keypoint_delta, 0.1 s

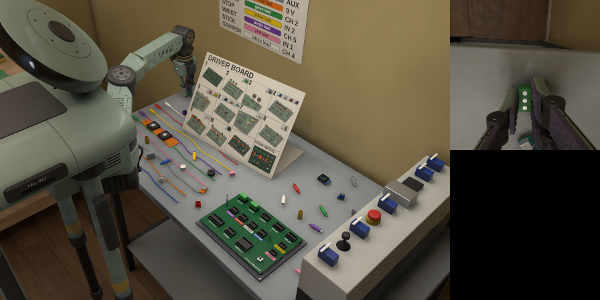R -162 969 1566, 0 100 0, 72 0 69, 12. Base. Camera 995, 0 63 77, 100 0 0

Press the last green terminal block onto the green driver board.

R500500500509500508491500492 B500500500
